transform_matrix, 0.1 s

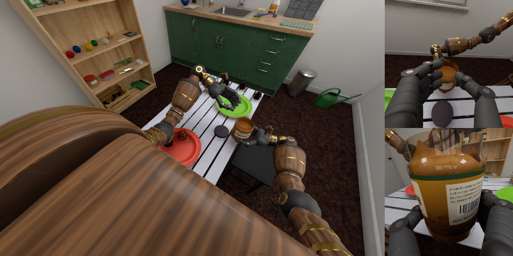R 586 48 88, -26 96 -7, 97 26 0, 83, tips 0 -50 145, 23 52 147, 0 51 147, -23 51 147. L 596 132 243, -11 -93 -35, -99 10 3, 24, tips 0 21 145, 23 -20 146, 0 -20 147, -23 -20 146. Camera 112 42 673, 49 33 -80, 56 -83 0
right matrix: -0.018 0.965 -0.261 0.586 0.068 0.262 0.963 0.048 0.998 0.000 -0.071 0.088; gripper: 0.083; thumb: 0.000 -0.050 0.145; index: 0.023 0.052 0.147; middle: 0.000 0.051 0.147; ring: -0.023 0.051 0.147
left matrix: -0.006 -0.994 -0.106 0.596 -0.353 0.102 -0.930 0.132 0.935 0.032 -0.352 0.243; gripper: 0.024; thumb: 0.000 0.021 0.145; index: 0.023 -0.020 0.146; middle: 0.000 -0.020 0.147; ring: -0.023 -0.020 0.146

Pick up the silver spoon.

right matrix: -0.020 0.965 -0.261 0.586 0.069 0.262 0.963 0.049 0.997 0.001 -0.072 0.090; gripper: 0.068; thumb: 0.000 -0.016 0.140; index: 0.023 0.032 0.146; middle: 0.000 0.032 0.146; ring: -0.023 0.032 0.146
left matrix: 0.014 -0.999 -0.030 0.601 -0.476 0.019 -0.879 0.176 0.879 0.027 -0.476 0.227; gripper: 0.026; thumb: 0.000 0.023 0.145; index: 0.023 -0.021 0.146; middle: 0.000 -0.021 0.147; ring: -0.023 -0.021 0.146
